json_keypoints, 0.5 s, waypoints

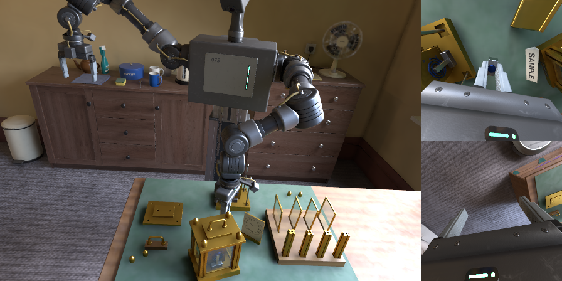R 335 -555 406, 0 0 -100, 0 100 0, 110. L 544 80 62, 0 0 -100, 96 -29 0, 17. Base. Camera 1280 122 765, -86 -13 -50, -19 98 7
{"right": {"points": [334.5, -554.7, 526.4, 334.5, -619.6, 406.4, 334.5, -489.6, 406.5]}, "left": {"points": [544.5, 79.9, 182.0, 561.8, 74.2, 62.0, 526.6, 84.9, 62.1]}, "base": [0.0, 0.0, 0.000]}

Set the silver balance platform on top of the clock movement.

{"right": {"points": [334.0, -554.6, 526.6, 334.0, -619.6, 406.6, 334.0, -489.6, 406.6]}, "left": {"points": [521.2, 82.3, 306.7, 530.4, 80.4, 186.7, 510.6, 83.3, 186.8]}, "base": [-0.1, 0.0, 0.000]}
